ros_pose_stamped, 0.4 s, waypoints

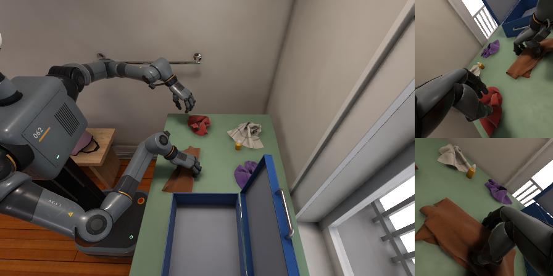R 538 52 16, -1 -1 -100, 99 -11 -1, 59, tips 17 7 124, 27 82 125, 6 83 125, -15 79 121. L 495 321 151, 0 1 -100, -91 41 0, 26, tips 16 -25 124, 25 -68 124, 6 -68 125, -14 -68 121. Base. Camera 666 -450 825, -5 65 -76, 100 5 -2
right_pose: {position: {x: 0.5378, y: 0.0516, z: 0.0164}, orientation: {x: -0.744, y: -0.668, z: 0.005, w: 0.000}}
right_gripper: {position: 0.0589}
right_thumb: {thumb_x: 0.0167, thumb_y: 0.0069, thumb_z: 0.1235}
right_index: {index_x: 0.0267, index_y: 0.0819, index_z: 0.1247}
right_middle: {middle_x: 0.0056, middle_y: 0.0826, middle_z: 0.1245}
right_ring: {ring_x: -0.0154, ring_y: 0.0787, ring_z: 0.1208}
left_pose: {position: {x: 0.4954, y: 0.3208, z: 0.1511}, orientation: {x: -0.542, y: 0.840, z: 0.003, w: 0.005}}
left_gripper: {position: 0.0262}
left_thumb: {thumb_x: 0.0164, thumb_y: -0.0251, thumb_z: 0.1239}
left_index: {index_x: 0.0254, index_y: -0.0677, index_z: 0.1244}
left_middle: {middle_x: 0.0056, middle_y: -0.0681, middle_z: 0.1248}
left_ring: {ring_x: -0.0145, ring_y: -0.0682, ring_z: 0.1212}
base: {forward: 0.0000, left: 0.0000, turn_left: 0.000}

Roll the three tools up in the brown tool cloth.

right_pose: {position: {x: 0.5361, y: 0.0522, z: 0.0161}, orientation: {x: -0.744, y: -0.668, z: 0.005, w: 0.000}}
right_gripper: {position: 0.0444}
right_thumb: {thumb_x: 0.0174, thumb_y: 0.0222, thumb_z: 0.1225}
right_index: {index_x: 0.0266, index_y: 0.0740, index_z: 0.1239}
right_middle: {middle_x: 0.0056, middle_y: 0.0775, middle_z: 0.1235}
right_ring: {ring_x: -0.0154, ring_y: 0.0767, ring_z: 0.1205}
left_pose: {position: {x: 0.4953, y: 0.3208, z: 0.1512}, orientation: {x: -0.542, y: 0.840, z: 0.003, w: 0.005}}
left_gripper: {position: 0.0267}
left_thumb: {thumb_x: 0.0165, thumb_y: -0.0252, thumb_z: 0.1239}
left_index: {index_x: 0.0255, index_y: -0.0676, index_z: 0.1244}
left_middle: {middle_x: 0.0056, middle_y: -0.0687, middle_z: 0.1240}
left_ring: {ring_x: -0.0149, ring_y: -0.0675, ring_z: 0.1212}
